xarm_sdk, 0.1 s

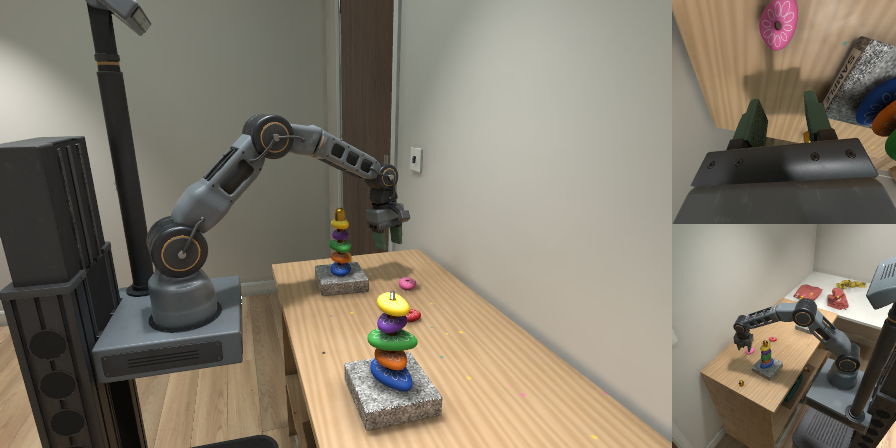R 599 140 912, 12 -5 -99, -93 -35 -10, 47. Base. Camera 214 -891 1294, 21 93 -29, 97 -23 -2
arm.set_servo_cartesian([599.3, 140.2, 911.9, -174.5, -5.2, -69.8])
arm.set_gripper_position(427)
base.move(0.0, 0.0, 0.0)

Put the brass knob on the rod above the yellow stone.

arm.set_servo_cartesian([578.4, 190.0, 895.8, -175.9, -3.1, -68.2])
